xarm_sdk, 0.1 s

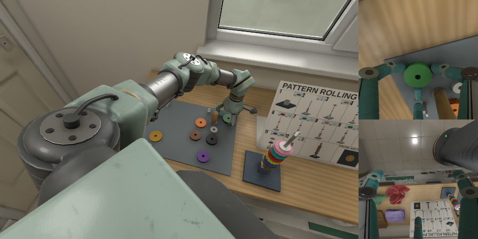R 385 -401 464, 0 0 -100, 0 100 0, 142, tips 0 -82 147, 71 41 147, -71 41 147. L 603 284 17, 0 1 -100, -69 -72 0, 56, tips 0 36 140, 31 -18 140, -31 -18 140. Base. Head 48 52. Camera 76 55 696, 40 45 -79, 74 -67 0
right.set_servo_cartesian([385.4, -400.9, 464.4, 179.9, -0.1, 179.9])
right.set_gripper_position(850)
right.move_thumb(0.0, -81.8, 146.7)
right.move_index(70.7, 40.8, 146.7)
right.move_middle(-70.7, 40.8, 146.7)
left.set_servo_cartesian([602.9, 283.5, 16.8, -179.7, 0.3, -43.7])
left.set_gripper_position(336)
left.move_thumb(0.0, 36.2, 139.5)
left.move_index(31.3, -17.9, 139.6)
left.move_middle(-31.2, -18.1, 139.7)
base.move(0.0, 0.0, 0.0)
head.move(48.1, 52.5)

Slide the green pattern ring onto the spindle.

right.set_servo_cartesian([385.2, -401.0, 464.5, 179.9, 0.0, 179.9])
left.set_servo_cartesian([603.1, 282.9, 12.3, -179.8, -0.1, -43.8])
left.set_gripper_position(318)
left.move_thumb(0.0, 34.2, 137.5)
left.move_index(30.3, -17.9, 138.6)
left.move_middle(-30.2, -17.1, 138.8)
base.move(0.0, -0.2, 0.0)
